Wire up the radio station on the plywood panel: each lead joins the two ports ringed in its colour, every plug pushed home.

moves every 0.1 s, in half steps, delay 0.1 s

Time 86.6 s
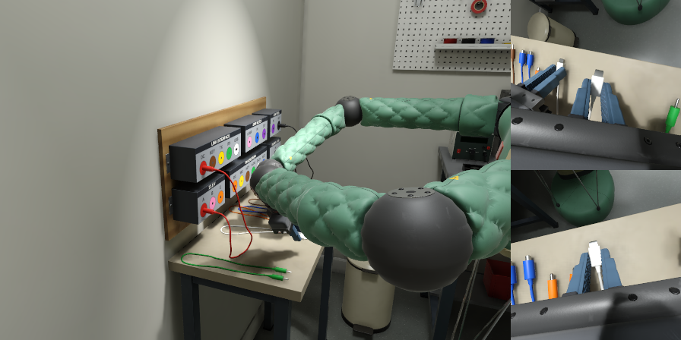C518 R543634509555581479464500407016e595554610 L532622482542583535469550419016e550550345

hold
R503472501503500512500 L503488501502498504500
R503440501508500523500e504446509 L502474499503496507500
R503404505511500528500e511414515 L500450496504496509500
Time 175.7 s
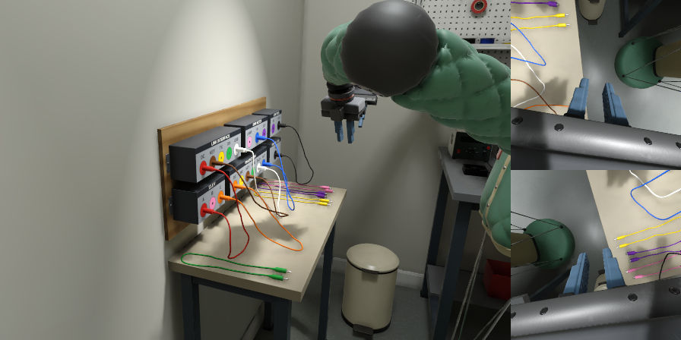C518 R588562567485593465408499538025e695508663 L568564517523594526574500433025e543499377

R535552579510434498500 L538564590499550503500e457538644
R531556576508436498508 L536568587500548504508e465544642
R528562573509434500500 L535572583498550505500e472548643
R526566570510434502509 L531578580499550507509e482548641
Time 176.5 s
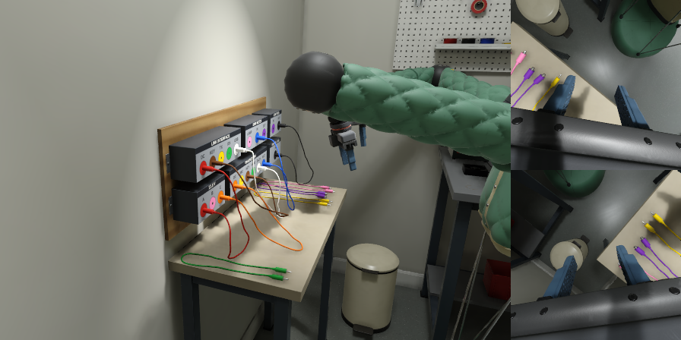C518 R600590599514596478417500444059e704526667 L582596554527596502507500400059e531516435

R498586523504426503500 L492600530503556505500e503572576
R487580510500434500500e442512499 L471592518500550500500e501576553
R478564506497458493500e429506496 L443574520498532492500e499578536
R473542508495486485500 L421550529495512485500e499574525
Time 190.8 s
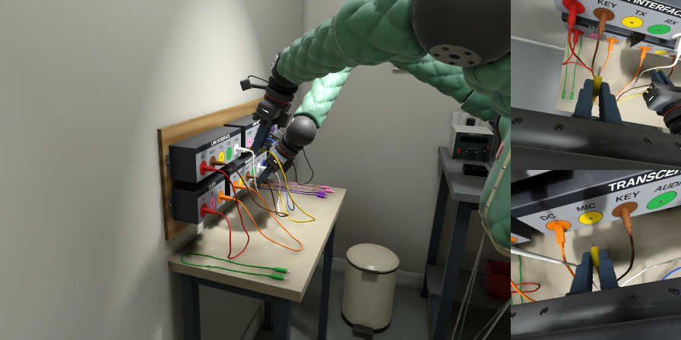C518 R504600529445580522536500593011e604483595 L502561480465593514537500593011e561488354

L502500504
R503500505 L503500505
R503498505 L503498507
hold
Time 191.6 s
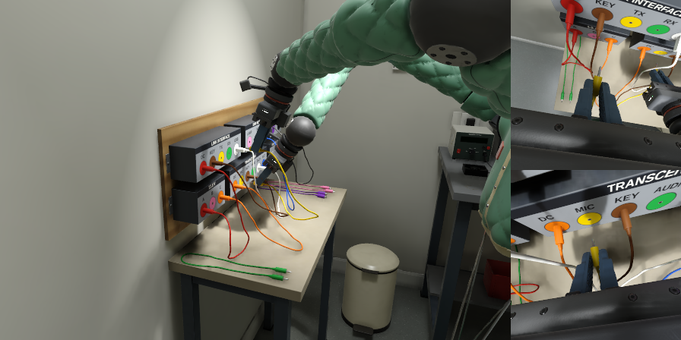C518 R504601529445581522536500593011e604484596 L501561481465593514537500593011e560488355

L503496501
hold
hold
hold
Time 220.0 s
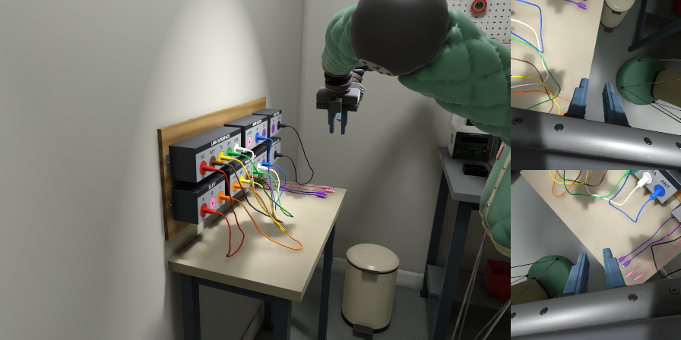C518 R572556569466589470433499574022e691503661 L564557520515593532590500457022e547492377

R568538594512424492505 L571546595500564500505e453540648
R556548595512424492500 L556556595500562500500e459550652
R544554594511426495512 L543562592500558500512
R539560592514426496500 L540570590499558503500
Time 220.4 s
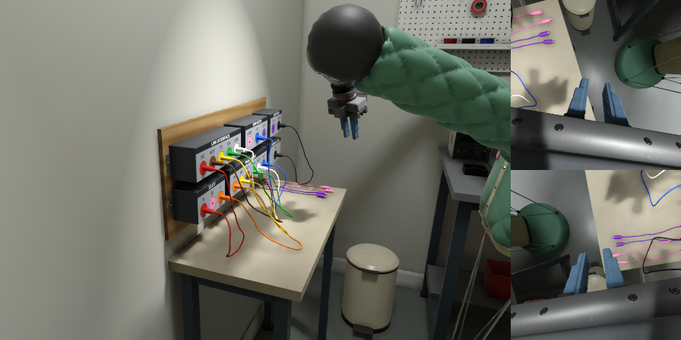C518 R586564589489593465404499527025e704517666 L578567541528594521560500420023e537498407

R535566589515428499509e507530506 L536576587498556505509e486558648
R535570588516428501500e507526506 L536582585500558509500e497560649
R532576582515428504509e504528505 L531588580500558509509e505564641
R524580575516426506500e502528504 L526594574501558511500e509570633
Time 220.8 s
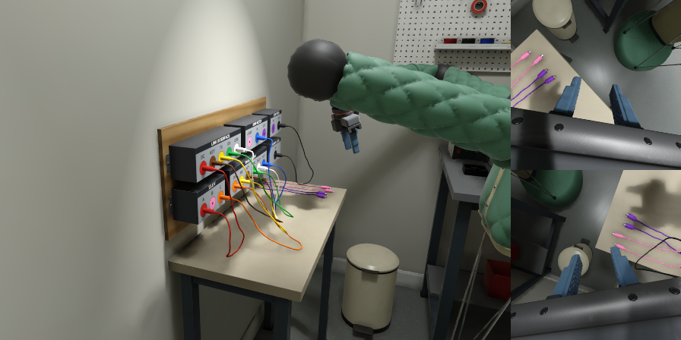C518 R594579609506596474403499474043e709524667 L586583561531595506521499402043e533510438

R516584563514426507508e495526504 L518598562502558510508e514568615
R511588548512422507500e491524504 L511606548502562510500e516572601
R502586532508426507500e485520505 L494604534503560507500e515574579
R493586519504432505500e466516503 L471600527501554502500
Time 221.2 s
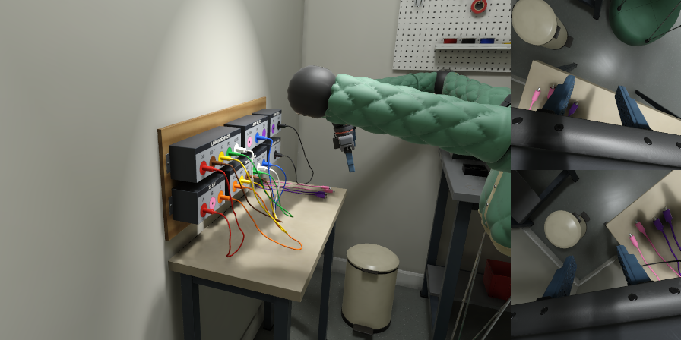C518 R597595622512598486427499432060e710530668 L590602575526596495482500402060e536523462

R482572509502450499500 L441582525498540496500
R477550507499474494500 L415558531495520489500
R477528507496492491500 L407532533492506484500
R482512504496500491500 L421514529491500486500
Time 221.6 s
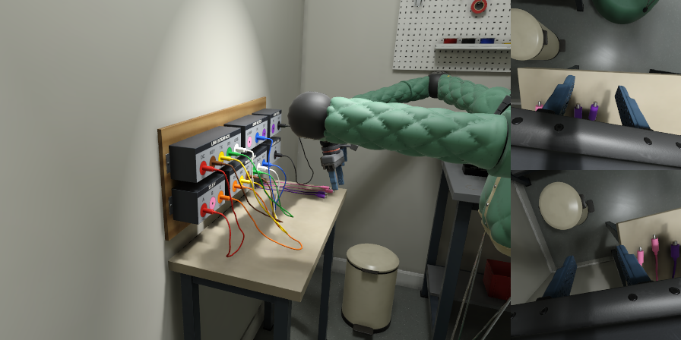C518 R595613627515599494463500407060e703532668 L581623581523596486449499414060e537538471

R487504501497502493500 L447504518494500492500
R496498500 L477496508498500496500
hold
hold
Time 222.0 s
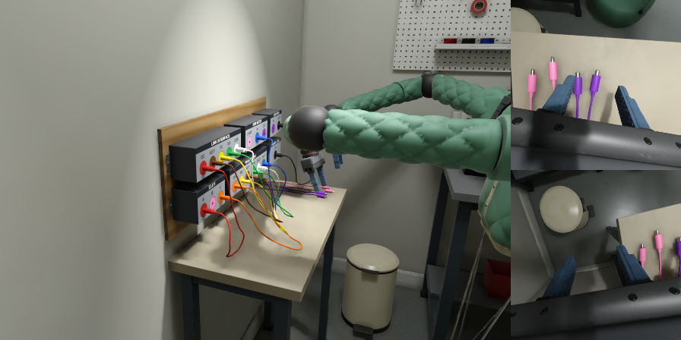C518 R591616628521597491464499407060e697532668 L565626587532593480448500415060e538545475

hold
hold
hold
R500496496 L500496496
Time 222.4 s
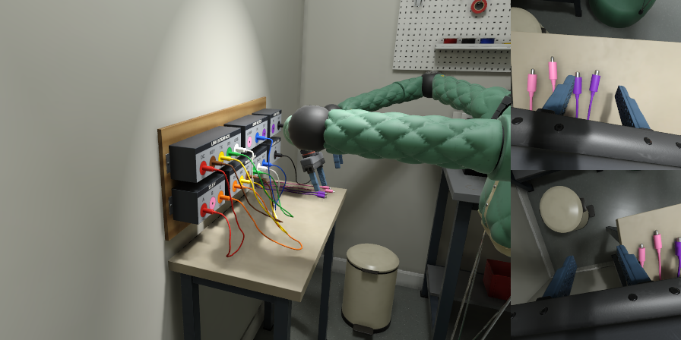C518 R591616628521597491464500407060e697532668 L565626587532593481448500414060e538545474

hold
hold
L503496496
hold
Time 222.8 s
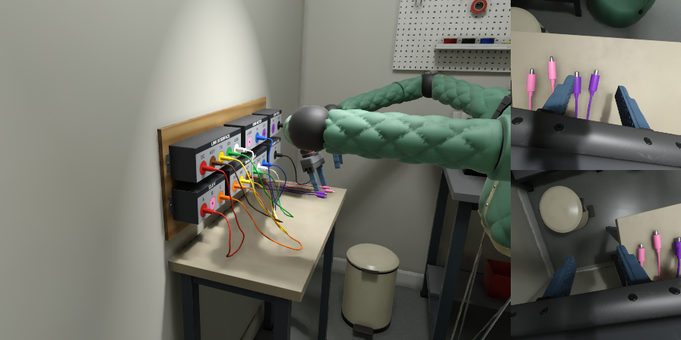C518 R591616628521597491464500407060e697532668 L565626587532593481448500414060e538544474

L501496497500500500461
hold
hold
hold
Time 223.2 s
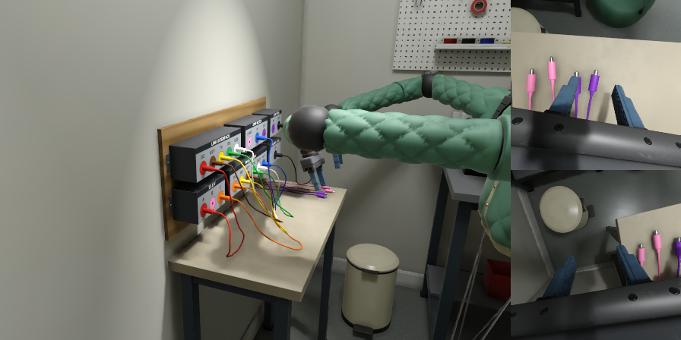C518 R591616628521597491464500407060e697532668 L565626587532593480448500414049e538544474

hold
hold
L501498497
L501508497
L501518497
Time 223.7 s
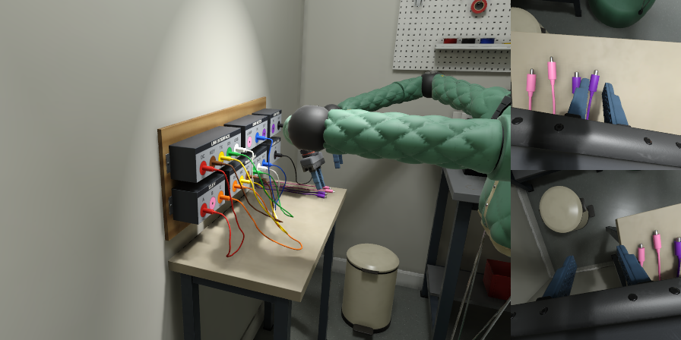C518 R591616628521597491464500407060e697532668 L565626587532593481448500414021e538544474

L503524496500498500500e506522517
L501526497e508518516
L501524497e507524514
L501520497e507524514
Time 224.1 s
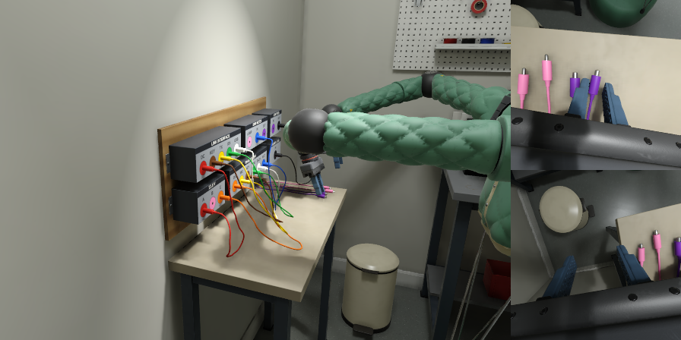C518 R591616628521597491464500407060e697532668 L565632587532593481449500414021e538547475

L501512497
hold
hold
L501496497500500500479
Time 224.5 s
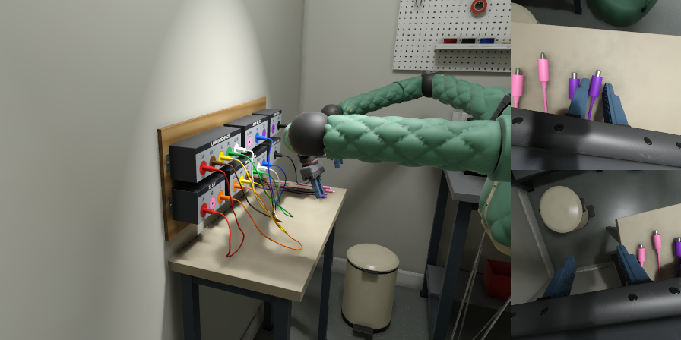C518 R591616628521597491464500407060e697531668 L565635587532593481449500414021e538548475

hold
hold
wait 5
L503496496
hold
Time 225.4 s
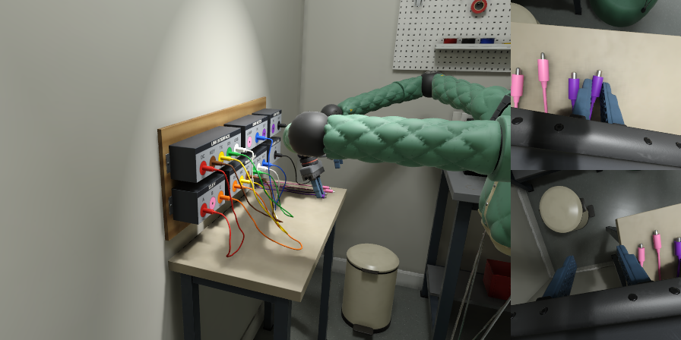C518 R591616628521597491464500407060e697531668 L565635587532593481449500414014e538548475

hold
R501510497 L498472492503498501500
R500522496500498500500 L494450483509494500500
R499524487 L485446458521492497500
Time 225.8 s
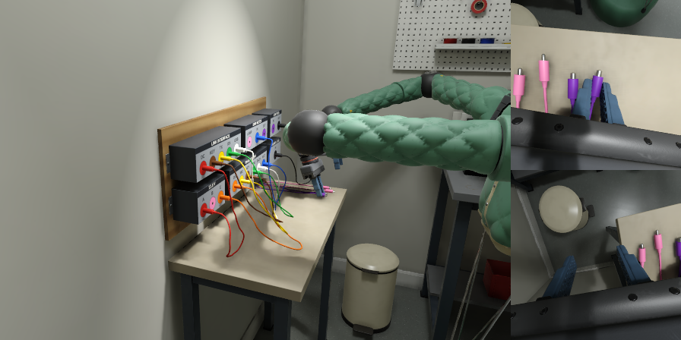C518 R591618628521597491464499407060e697532668 L565631586532593482450501413014e538547474

R494520478 L475458432530490493500
R488516470501500497500 L467472416535490490500
R483512464 L466484414537490489500e468536356
R474512455500498500500e441494492 L467488416537490489500e475540348
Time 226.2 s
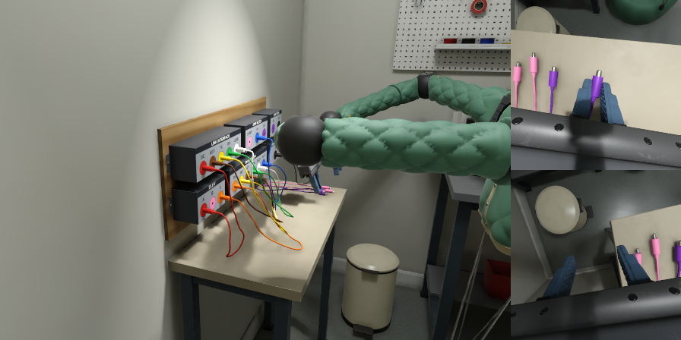C518 R589623623522597492464500407060e693533668 L560624571537593506457523413014e530546449

R467512445500498500500 L471490421537490489500e488550357
R460508433 L479490441531490490500e497552386
R453506425 L485490463523490492500e502538424
R460506435 L495496485513492494500
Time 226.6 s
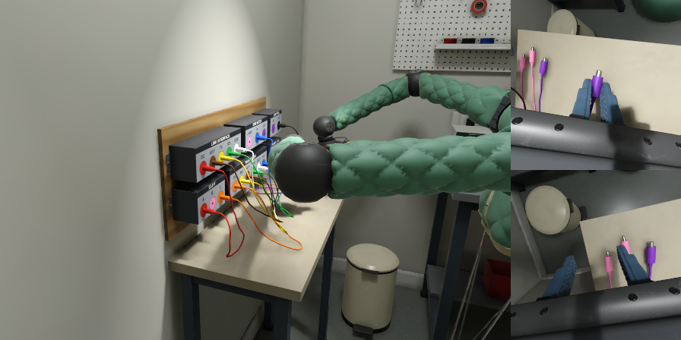C518 R581625610523597492465500406060e680531666 L554622557542585531465546418014e527554417

R470504450
R484498470 L504496500
hold
hold
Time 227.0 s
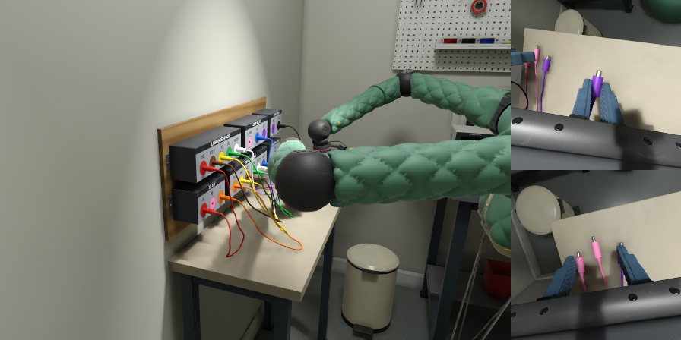C518 R575627601523597492465500406060e669530663 L554622556542583535469550419014e527556412

hold
hold
hold
hold
hold
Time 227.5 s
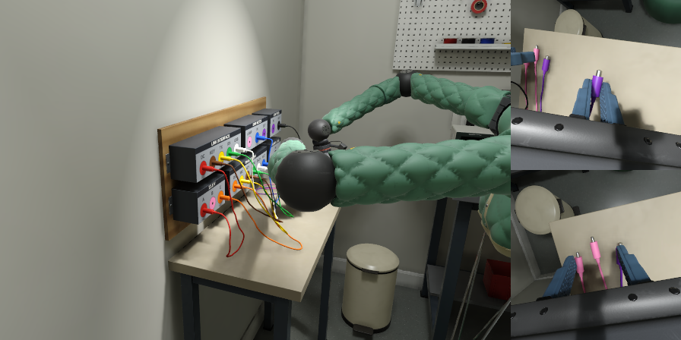C518 R575627601522597492465500406060e668531663 L554622556542583535469550419014e527556411

hold
R501496497500498500461 L499498498
hold
hold
hold
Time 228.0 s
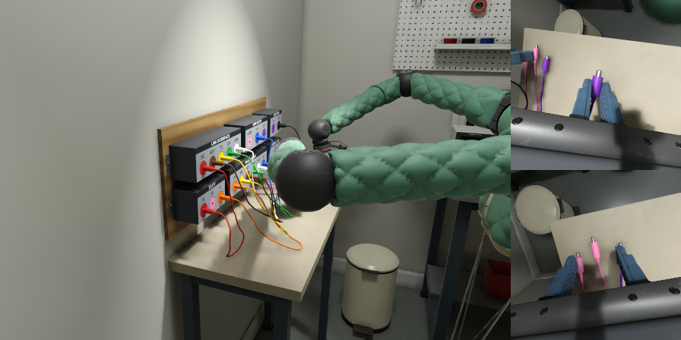C518 R575626601522597492466500406056e668531663 L554622556542583535469550419014e527556412

hold
hold
R502502499
R501514497
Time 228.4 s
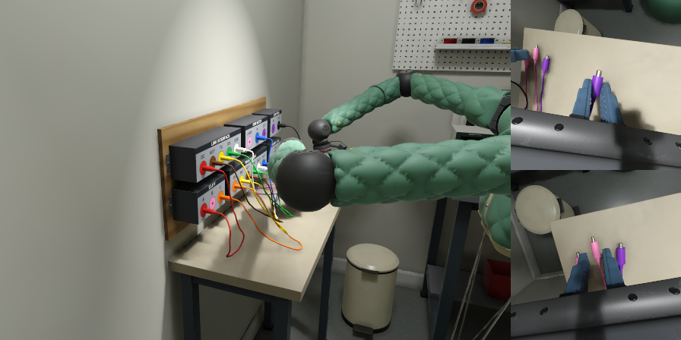C518 R575627601523597492466500406021e668531663 L554622556542583535469550419014e527556412

R501522497
R502524499
R502524499500498500500
R504520498
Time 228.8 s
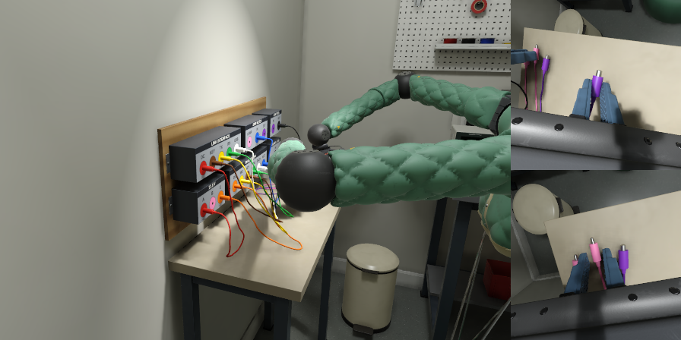C518 R575632602523597492466500406021e667533663 L554622556542583535469550419014e527556412

R505514497
hold
R501498497
R501496497500500500479
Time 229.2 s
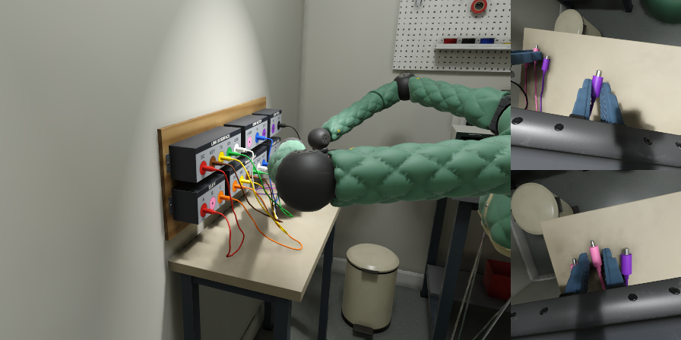C518 R576635602523597492467500406021e667534663 L554622556542583535469550419014e527556412

hold
hold
hold
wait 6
R499474494502502499500e484490494
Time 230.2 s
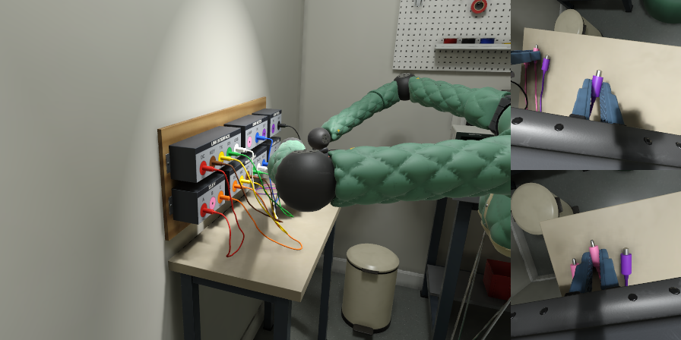C518 R576635601523597492467500406012e667535663 L554622556542583535469550419014e527556412

R497456488502504499500e483482492
R486464471500508500500e471488489 L503496496
R477486456500514500500
R471494447500516500500
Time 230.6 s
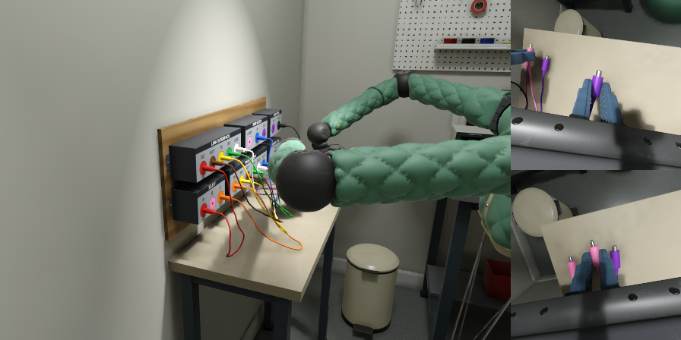C518 R574629597523597491462500407012e665531662 L554622556542583535469550419014e527556411

R470498446500516500500
R472500445500516500500
R474502450501514502500e446504479
R483518464499510503500e457508483
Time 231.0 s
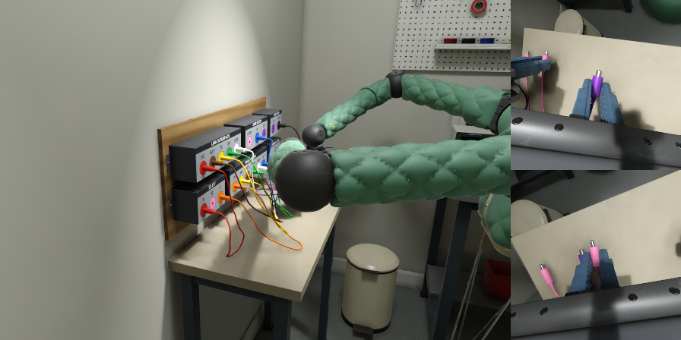C518 R568629586522597489452501413012e656531658 L554622556542583535469550419014e527556412

R494532483498506501510
R500524496500502500509
hold
R501496497
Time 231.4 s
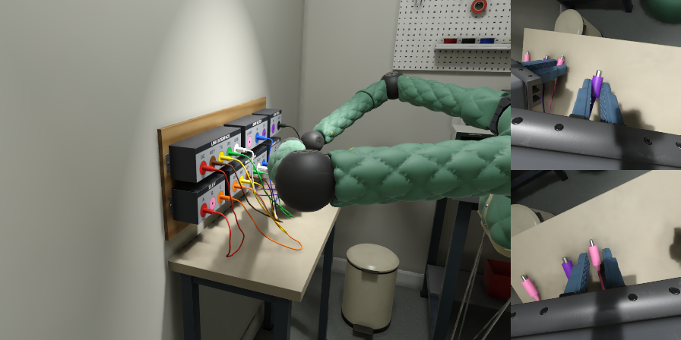C518 R566634583521597488448500414021e651533657 L554622556542583535469550419014e527556412

hold
hold
hold
R502474499
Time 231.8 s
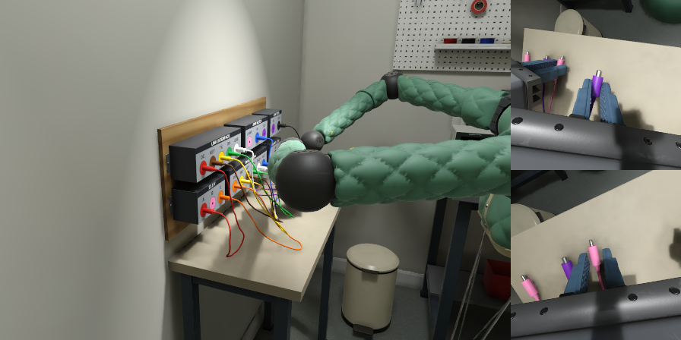C518 R566634583521597488449500414021e651533656 L554622556542583535469550419014e527556412

R501452502499498498539
R504454518494488492500
R507468539490476483500
R508486549491476482500
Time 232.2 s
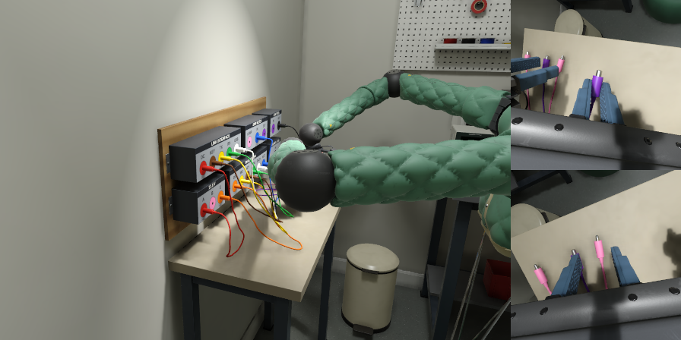C518 R566627586526596486454500411055e653531657 L554622556542583535469550419014e527556412

R508494545494484487500e489506496
R506496526497492495500
hold
R503496496502500499500
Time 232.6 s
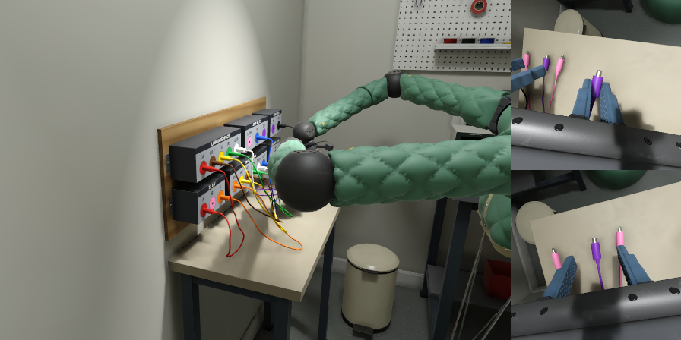C518 R567626594535593486464499407060e654531658 L554622556542583535469550419014e527556412

hold
R501498497500500500464
hold
hold
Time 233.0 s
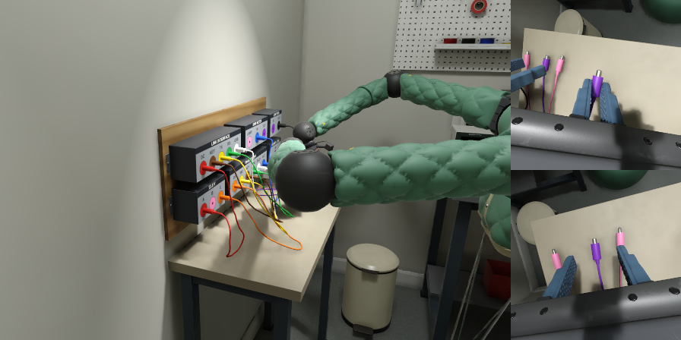C518 R567626594535593486463500407060e654531657 L554622556542583535469550419014e527556412

hold
hold
hold
R501498497
R501508497502506499500
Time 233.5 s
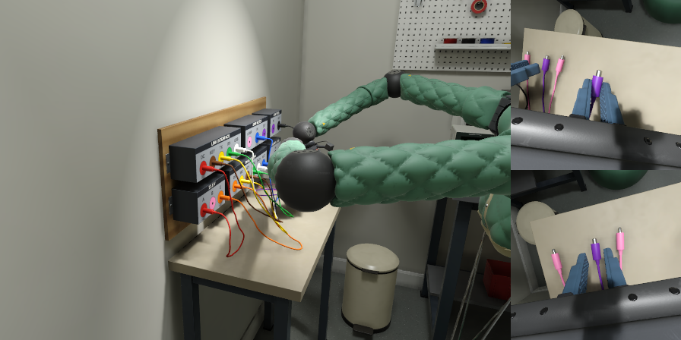C518 R567626594535593486463500407024e654531657 L554622556542583535469550419014e527556412

R502520499502512499500
R502526499500510500500
R504526498500506500500
R505522497
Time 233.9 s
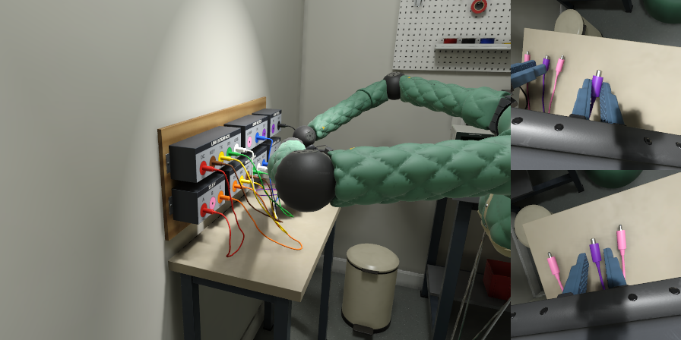C518 R567631594534593484458500409024e654533658 L554622556542583535469550419014e527556412

R507518497
R505510497
hold
hold
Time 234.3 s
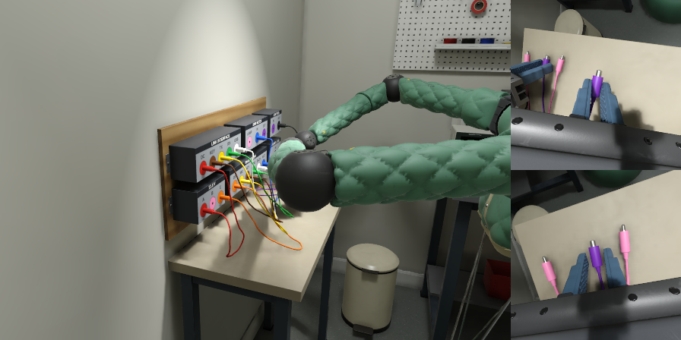C518 R568635594534593484457500410024e653536658 L554622556542583535469550419014e527556412

R501496497500500500476
hold
hold
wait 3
R502466499503500505500e499486498 L502486499502498504500
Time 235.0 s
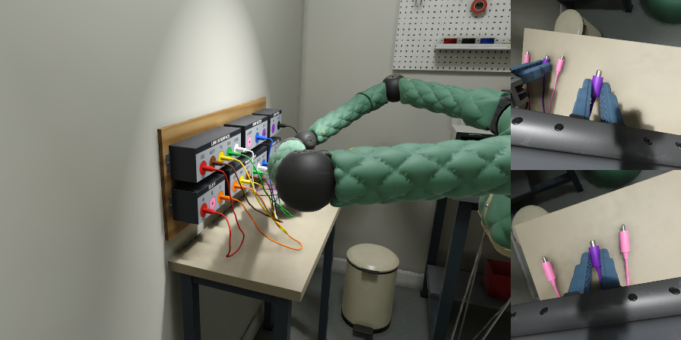C518 R568635594534593484457500410014e653536658 L554622556542583535469550419014e527556412

R504432500505500511500e517468503 L504472500503494507500
R518400509506500513500e540460510 L516448506504494509500
R533388522504500509500e558464515 L529430515502496508500
R542382533503500507500e567466515 L540414523497498508500
